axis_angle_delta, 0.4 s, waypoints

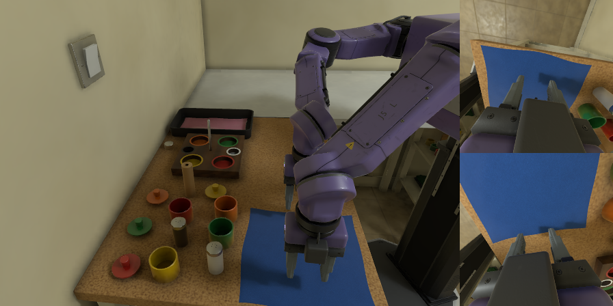R 516 79 51, 0 0 -100, 93 -37 0, 50. L 583 246 51, 0 0 -100, 93 -37 0, 50. Base. Camera 788 542 532, -18 -82 -55, -97 23 -3

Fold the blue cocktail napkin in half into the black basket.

right position: -0.2 0.3 -3.9; rotation: 0.13 -0.23 -0.96 0.6
left position: 0.3 0.1 -4.0; rotation: -0.22 -0.56 -0.80 0.5
base: 0.0 0.0 0.0
